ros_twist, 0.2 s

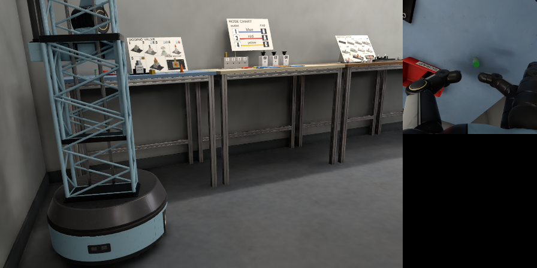R 556 104 957, 1 0 -100, -68 73 0, 33, tips 0 -29 158, 30 123 158, 0 27 160, -30 124 157. Base. Camera -1515 -365 922, 97 -10 -24, -11 -99 -4

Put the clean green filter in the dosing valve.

twist: {linear: {x: -0.048, y: 0.025, z: -0.048}, angular: {x: 0.00, y: 0.00, z: 0.00}}
gripper: {position: 0.033}
thumb: {thumb_x: 0.000, thumb_y: 0.000, thumb_z: 0.000}
index: {index_x: 0.000, index_y: 0.000, index_z: 0.000}
middle: {middle_x: 0.000, middle_y: 0.000, middle_z: 0.000}
ring: {ring_x: 0.000, ring_y: 0.000, ring_z: 0.000}
cmd_vel: {linear: {x: 0.000, y: 0.000}, angular: {z: 0.00}}
